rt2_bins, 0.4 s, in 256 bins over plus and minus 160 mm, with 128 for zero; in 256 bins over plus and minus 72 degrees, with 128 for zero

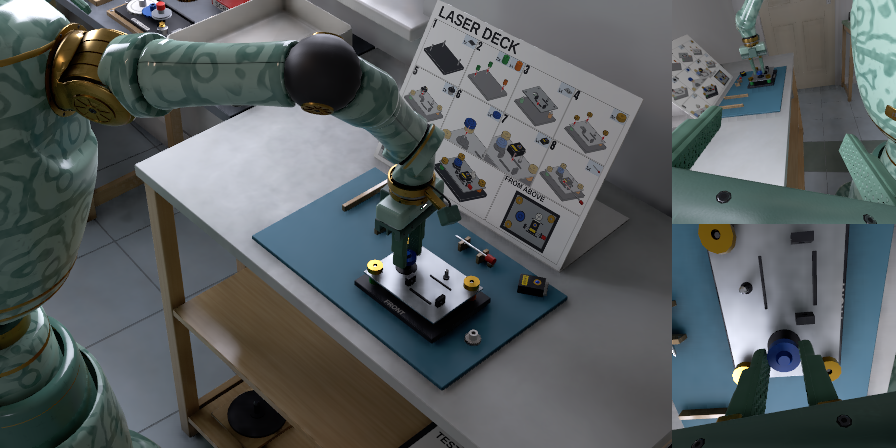R 238 -615 72, 0 0 -100, -93 36 0, 28. L 392 42 256, -40 -89 -22, -80 45 -39, 110. Base. Camera -965 -903 1195, 72 24 -65, 32 -95 0

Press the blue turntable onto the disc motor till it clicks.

0 128 128 125 128 128 128 252 128 128 128 128 128 128 0 128 128 128
